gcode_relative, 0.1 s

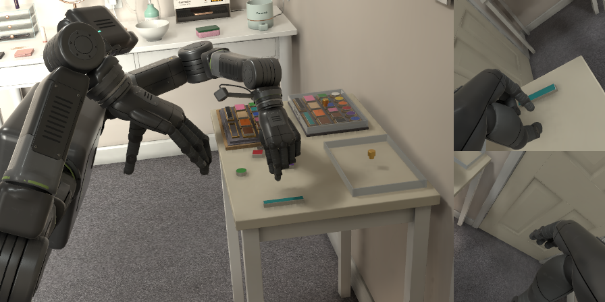R 368 -329 263, 0 0 -100, 100 0 0, 96, tips 15 -12 123, 21 106 124, 4 106 125, -13 107 122, -28 104 102. L 561 7 53, 0 -2 -100, -24 97 -2, 9, tips 15 -30 124, 15 -64 126, 6 -43 74, -10 -40 66, -21 -39 60. Base. Camera 478 -1168 684, -1 90 -44, 100 -2 -8

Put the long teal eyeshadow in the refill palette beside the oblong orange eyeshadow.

T2 G91 G1 X2.8 Y-12.6 Z-4.3 A0.0 B-0.3 C-2.3 S8.8
